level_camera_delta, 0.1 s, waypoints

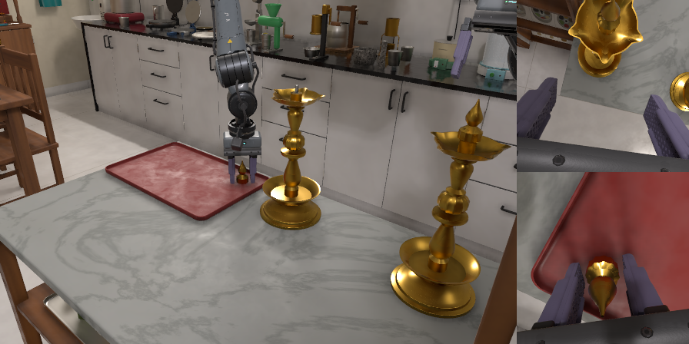R -37 506 987, 0 100 0, -100 0 -9, 43. L 379 156 679, -24 91 -34, -81 1 59, 94. Base. Camera 524, 0 44 90, 100 -1 0

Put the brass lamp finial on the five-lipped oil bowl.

R500500500499500500462 L500500500 B500500500
